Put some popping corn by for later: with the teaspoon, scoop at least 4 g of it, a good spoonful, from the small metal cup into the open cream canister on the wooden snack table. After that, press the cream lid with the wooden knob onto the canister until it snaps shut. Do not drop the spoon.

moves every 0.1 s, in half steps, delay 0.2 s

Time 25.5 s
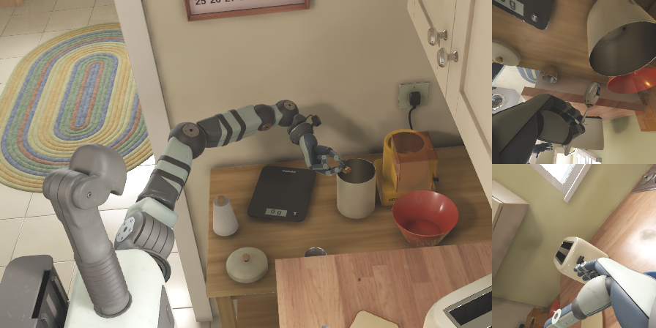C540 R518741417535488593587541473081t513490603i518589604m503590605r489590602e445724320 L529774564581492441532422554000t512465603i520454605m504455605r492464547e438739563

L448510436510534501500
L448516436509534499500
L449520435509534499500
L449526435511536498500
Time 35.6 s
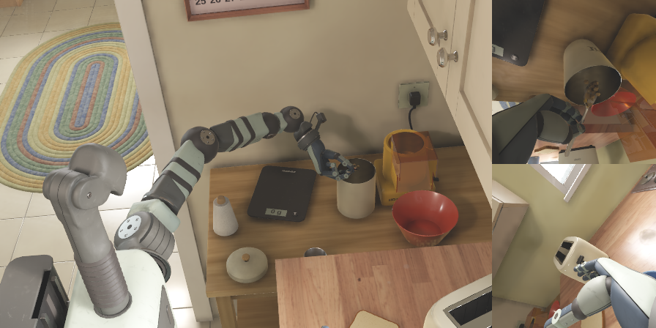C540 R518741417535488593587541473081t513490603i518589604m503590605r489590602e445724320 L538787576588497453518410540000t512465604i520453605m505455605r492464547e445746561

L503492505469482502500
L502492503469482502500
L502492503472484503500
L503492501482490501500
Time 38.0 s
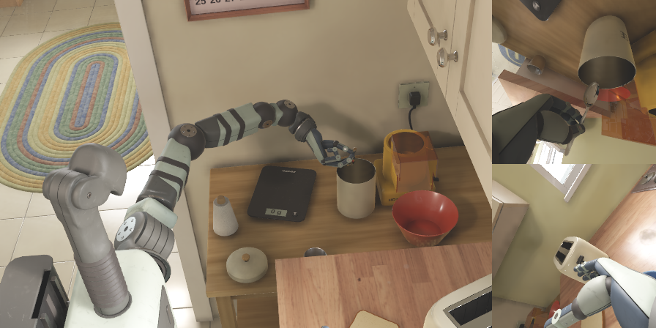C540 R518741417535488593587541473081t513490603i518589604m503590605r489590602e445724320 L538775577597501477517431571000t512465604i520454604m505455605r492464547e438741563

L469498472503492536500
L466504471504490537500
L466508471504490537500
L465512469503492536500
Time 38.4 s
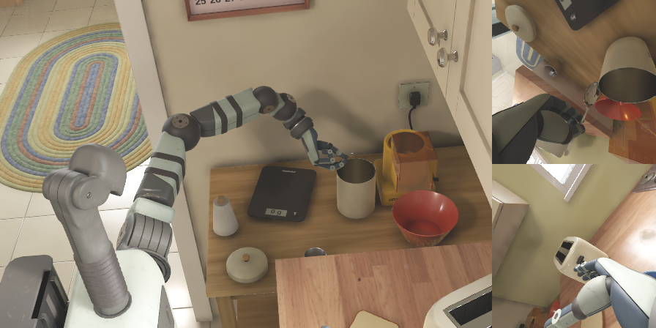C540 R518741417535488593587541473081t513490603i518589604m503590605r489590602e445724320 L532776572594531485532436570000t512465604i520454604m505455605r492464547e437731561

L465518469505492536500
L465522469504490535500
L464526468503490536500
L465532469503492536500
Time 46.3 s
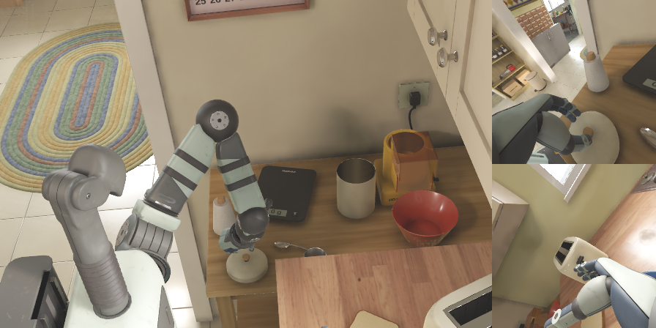C540 R518741416535487593587541473081t513490603i518589604m503590605r489590602e445724320 L464813538526593527591486461032t512483605i520438605m505439605r492466555e464710535

L500524500
L497516499
L497510499
L498506501
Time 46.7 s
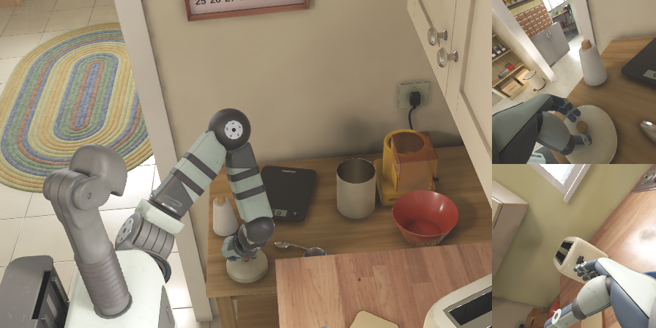C540 R518741416535488593587541473081t513490603i518589604m503590605r489590602e445724320 L465819538526593527591486461032t512483605i520438605m505439605r492466555e468714535

hold
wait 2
L497500499
L498502501t500497500i500501500m500501500
L498502501t500494500i500504500m500505500
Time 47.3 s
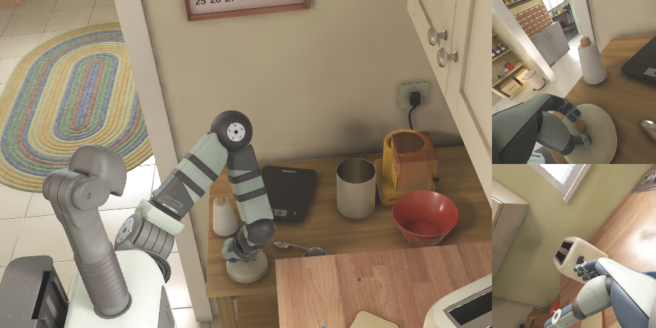C540 R518741416535487593587541473081t513490603i518589604m503590605r489590602e445724320 L465820539526593527591486461032t512483605i520438605m505439605r492466555e469715535

hold
Lt500495500i500504500m500504500
Lt500496500i500504500m500505500
Lt500496500i500504500
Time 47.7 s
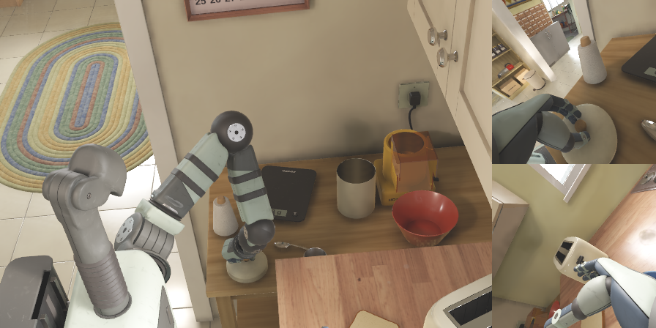C540 R518741416535487593587541473081t513490603i518589604m503590605r489590602e445724320 L465821539526593527591486460022t513477605i520442605m505443605r492466555e469715535

Lt500496500i500504500m500505500
Lt500501500i500504500m500505500
Li500505500m500499500
Lt500495499i499501500m500501499
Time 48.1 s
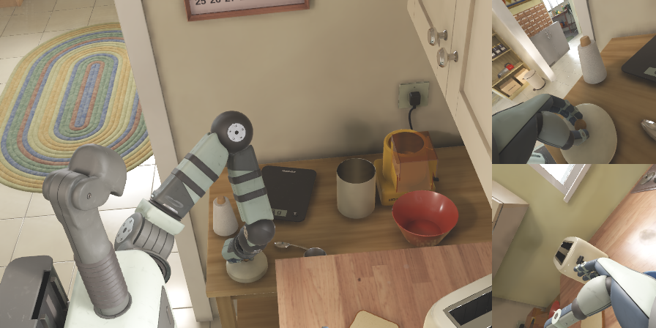C540 R518741416535487593587541473081t513490603i518589604m503590605r489590602e445724320 L465821539526593527591486460016t513475605i520447605m506448606r492466555e469715535

Lt501487497i499501499m500503498r500500498
Lt501486496i499502499m499505498
Lt501489497r500500497
Li499505498m500506498
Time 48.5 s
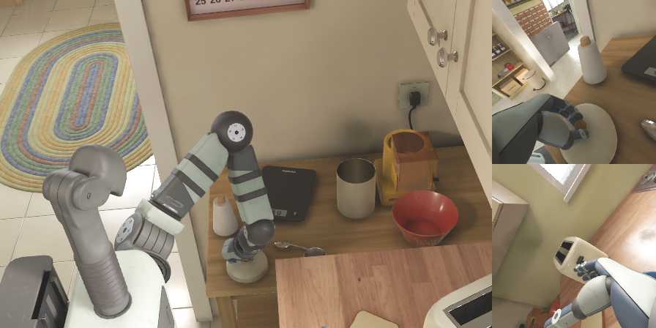C540 R518741416535487593587541473081t513490603i518589604m503590605r489590602e445724320 L465821539526593527591486460013t513473604i520446605m505447605r492466554e469715535

Lr500500498
Lr500500498
hold
L497498499i499505499r500500498
L498486501
L502468503500502500500t500490497r500499498e480480505
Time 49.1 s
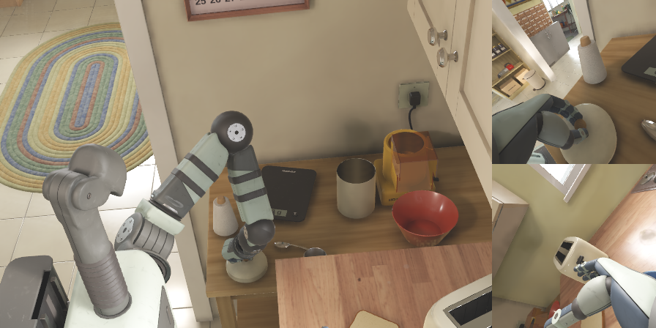C540 R518741416535487593587541473081t513490603i518589604m503590605r489590602e445724320 L465821539526593527591486460013t513473604i520447605m506448605r492466551e469715535

L521446515500510500500e464462505
L543430528500518500500t500489497r500499498e457440491
L559428539500518500500t501487496i499506498m499507497e462438476
L569434545502518499500t501486495i499507498r500499499
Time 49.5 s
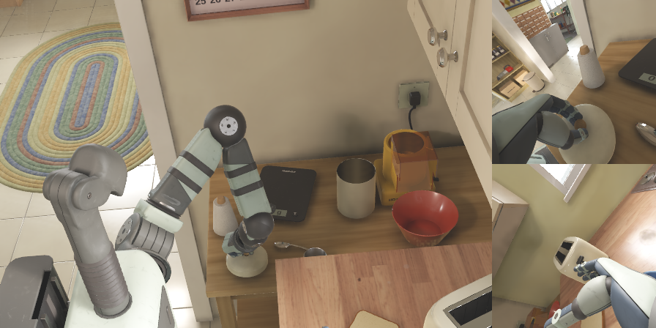C540 R518741416535487593587541473081t513490603i518589604m503590605r489590602e445724320 L469812541527593525589486456013t513473604i520447605m506448605r492465549e462707535

L574444546502518499500r500499499
L575452548500518500500
L578454551500516500500
L579458553502516499500
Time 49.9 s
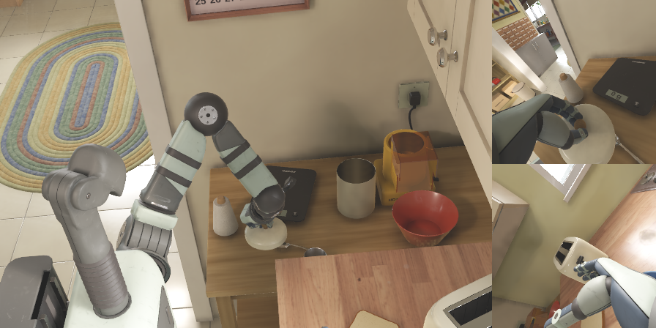C540 R518741416535487593587541473081t513490603i518589604m503590605r489590602e445724320 L482800549531593522583486446012t512472604i520447605m505448605r492464547e457700532

L579464553502516499500
L581466554500516500500
L583468553500516500500
L583472553502516499500
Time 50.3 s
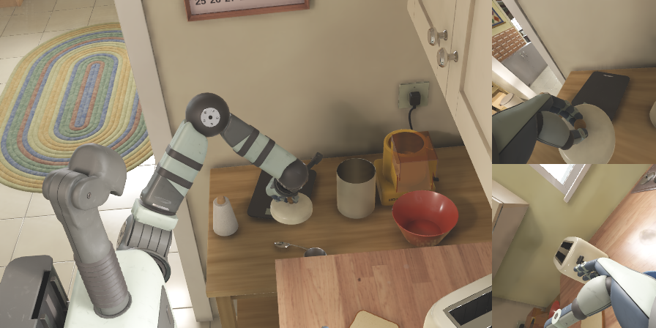C540 R518741416535488593587541473081t513490603i518589604m503590605r489590602e445724320 L502790562533593517575486435012t512472604i520447605m505448605r492464547e461700528

L583474553502516499500
L581476554502516499500
L584476555501520497500
L581480554499520498500
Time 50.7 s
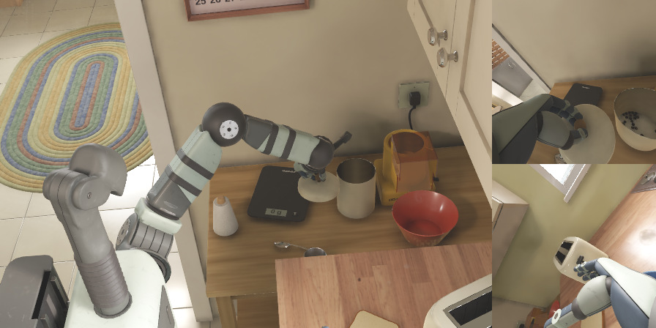C540 R518741416535488593587541473081t513490603i518589604m503590605r489590602e445724320 L519785573534593514567486427012t512472604i520447605m505448605r492464547e468704525

L574488549502522499500
L561496540502522499500
L533502524501514497500
L509506507
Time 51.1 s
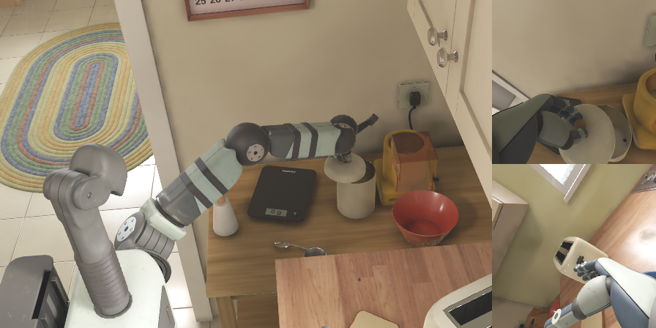C540 R518741416535488593587541473081t513490603i518589604m503590605r489590602e445724320 L537782584536593508555486418012t512472604i520447605m505448605r492464547e478717523

L497504499
L495502499
hold
L497500499
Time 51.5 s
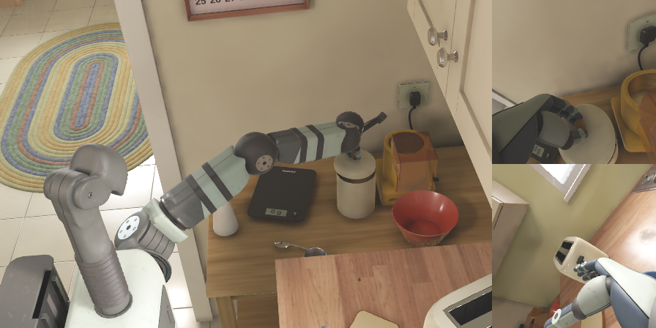C540 R518741416535488593587541473081t513490603i518589604m503590605r489590602e445724320 L542784587537593506550486414012t512472604i520447605m505448605r492464547e481722523

hold
hold
hold
hold
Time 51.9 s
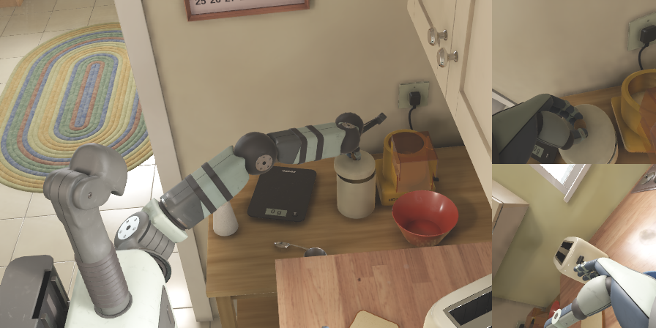C540 R518741416535488593587541473081t513490603i518589604m503590605r489590602e445724320 L542784587537593506550486415012t512472604i520447605m505448605r492464547e481722523

hold
L496496498
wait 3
L499506498501500497500
L502514499501500495500
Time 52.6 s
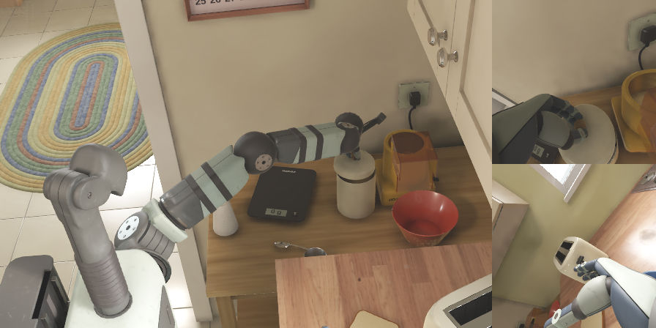C540 R518741416535488593587541473081t513490603i518589604m503590605r489590602e445724320 L542784587537593506550486415012t512472604i520447605m505448605r492464547e480722523

L500514500
L497510499
L497506499t501487496
hold
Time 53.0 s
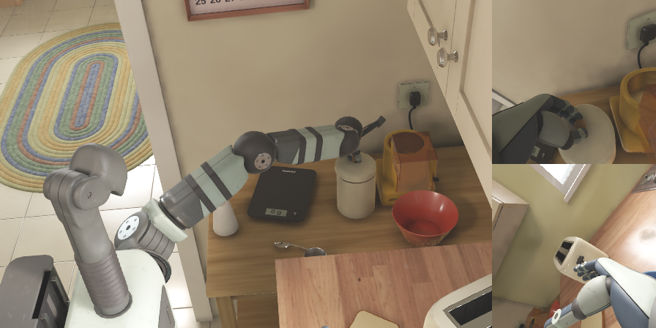C540 R518741416535488593587541473081t513490603i518589604m503590605r489590602e445724320 L543787587539592507550485414012t512472604i520447605m505448605r492464547e480722524

hold
hold
L496500498
L496506498
L497510499
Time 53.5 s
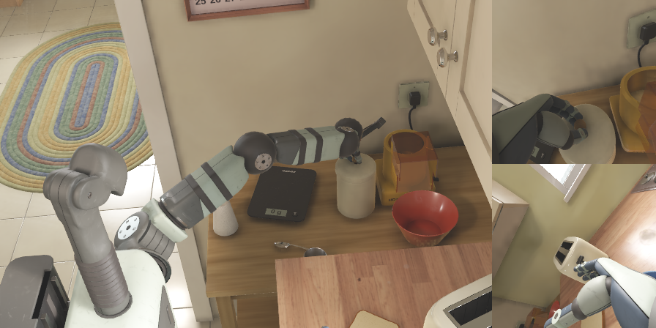C540 R518741416535488593587541473081t513490603i518589604m503590605r489590602e445724320 L543788587539592507550485414012t512473604i520447605m505448605r492464547e480723524

L497512499
L497512499
L497512499
L496510500
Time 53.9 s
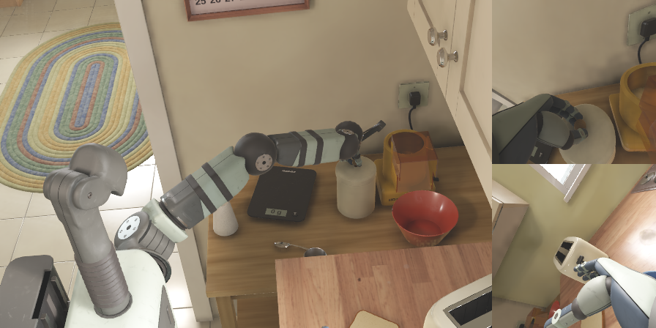C540 R518741416535488593587541473081t513490603i518589604m503590605r489590602e445724320 L543790587539592507550485414012t512473604i520447605m505448605r492464547e480723525

L496512500
L497514499
L496514500
hold
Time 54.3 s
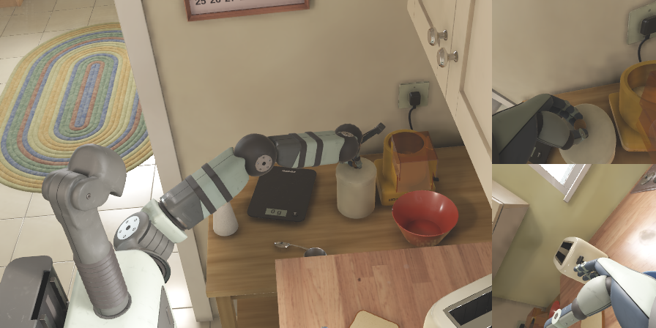C540 R518741416535487593587541473081t513490603i518589604m503590605r489590602e445724320 L543791587540591507549485414012t513473604i520447605m505449604r492464547e481724525

hold
L498508501
L498504501t501489497i499505499m500504499
L496502500t500496499i500502499m500502499
Lt500501500i500499500m500500499
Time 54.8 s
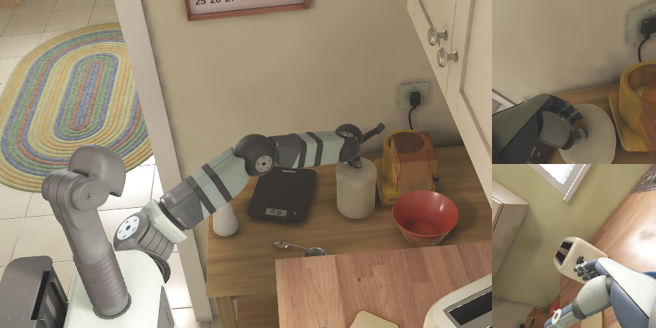C540 R518741416535487593587541473081t513490603i518589604m503590605r489590602e445724320 L543791587540591507549485414013t512473604i520447605m505449605r492464547e481725525

hold
Lt500501500i500499500m500499500
L497502499i500498500m500499500
Lt500503500i500496500m500496500
Lt500507500i500493500m500491501r500501502
Lt500508499i500495500m500490501r500501504
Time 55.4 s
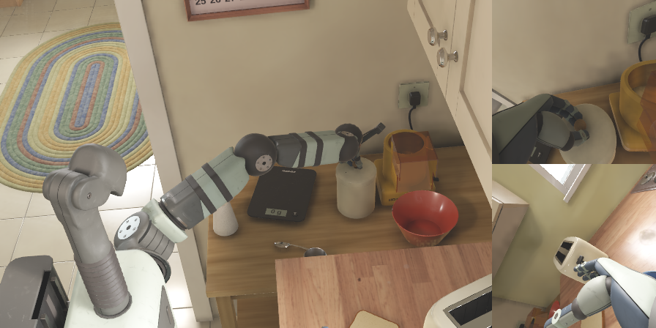C540 R518741416535487593587541473081t513490603i518589604m503590605r489590602e445724320 L543792587540592507549485414018t513476605i520444605m505447604r492464547e481724525

Lt500504500m500489502r500501504
Lm500489502r500501505
Lm500490503r500501504
L497502502m501490503r500501504
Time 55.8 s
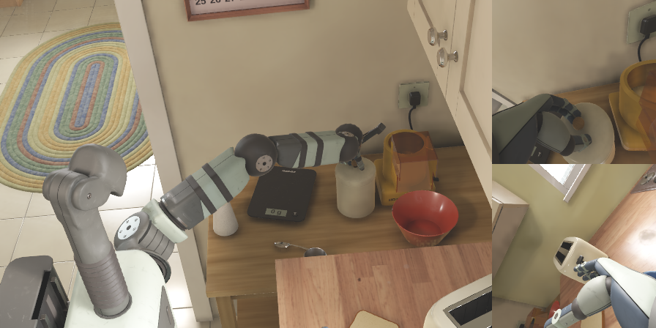C540 R518741416535487593587541473081t513490603i518589604m503590605r489590602e445724320 L543791587540592507549485414029t512483604i520440605m505442603r492465551e481724525

L497492502
L497480502m501490503
L493470500m500498501
L485464490m499505500
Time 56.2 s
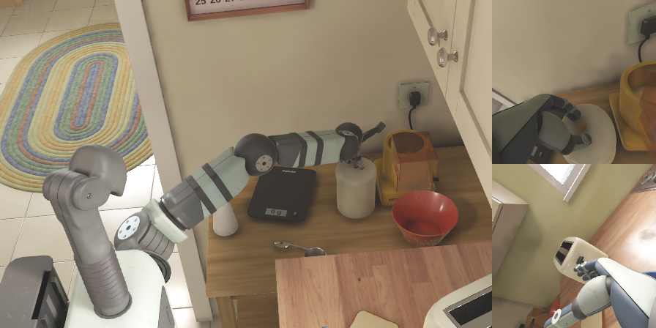C540 R518741416535488593587541473081t513490603i518589604m503590605r489590602e445724320 L543789587539592507550485414034t512482605i520439605m506432606r492466555e480723525

L472458477m499507499
L460454468
L452454463m500503499
L453456465
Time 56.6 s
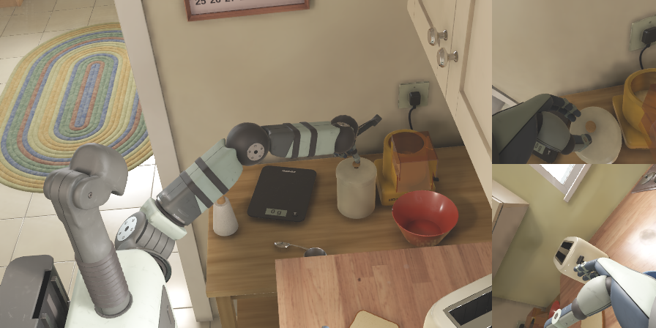C540 R518741416535487593587541473081t513490603i518589604m503590605r489590602e445724320 L537781583540592507549485414031t512482605i520439605m505438606r492466555e475712525

L462464472
L473474479
L487486489
hold
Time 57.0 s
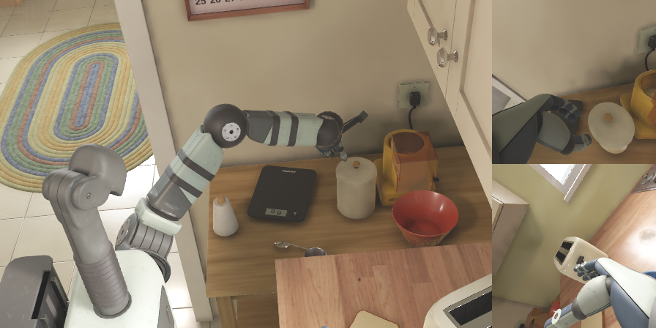C540 R518741416535487593587541473081t513490603i518589604m503590605r489590602e445724320 L529773577540592507550485414031t512482605i520439605m505439605r492466555e466702524

hold
hold
hold
hold
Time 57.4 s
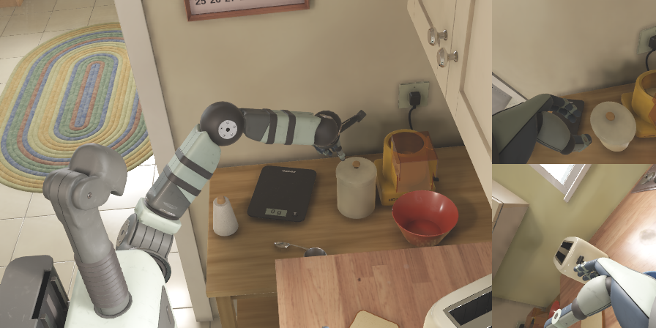C540 R518741416535488593587541473081t513490603i518589604m503590605r489590602e445724320 L529773576539592507550485415031t512482605i520439605m505439605r492466555e466701524

hold
hold
hold
hold
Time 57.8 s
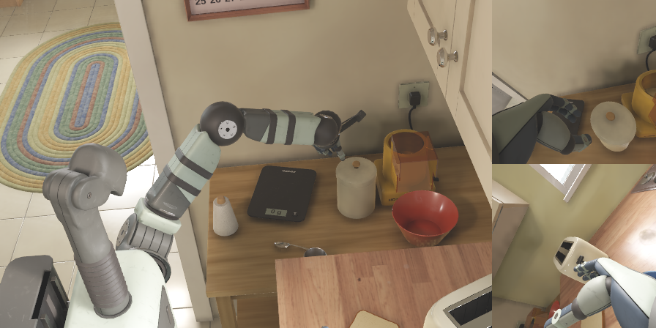C540 R518741416535488593587541473081t513490603i518589604m503590605r489590602e445724320 L529773576539592507550485415031t512482605i520439605m505439605r492466555e466701524

hold
hold
hold
hold
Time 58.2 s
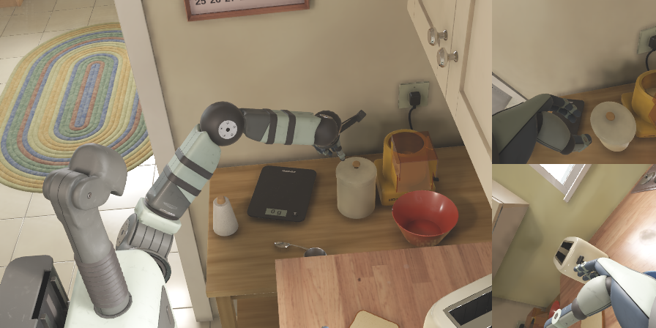C540 R518741416535488593587541473081t513490603i518589604m503590605r489590602e445724320 L529773576539592507550485415031t512482605i520439605m505439605r492466555e466701524

done
